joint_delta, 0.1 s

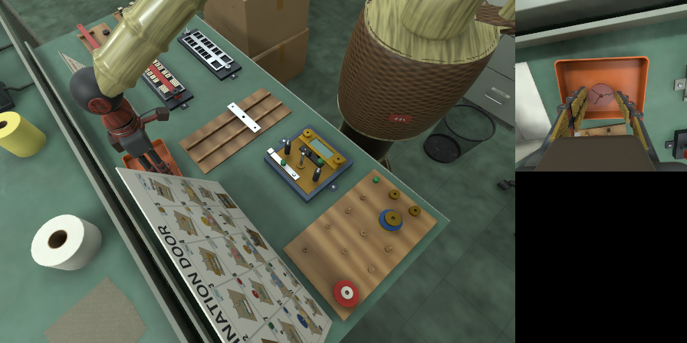R joints 53 64 13 45 0 59 -9, 520 -641 26, 0 1 -100, -69 -72 0, 60. Torso joints 310. Base. Camera 784 -268 635, -44 -15 -88, -24 97 -4

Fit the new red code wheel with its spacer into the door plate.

R500483498508500511500500 B500500500
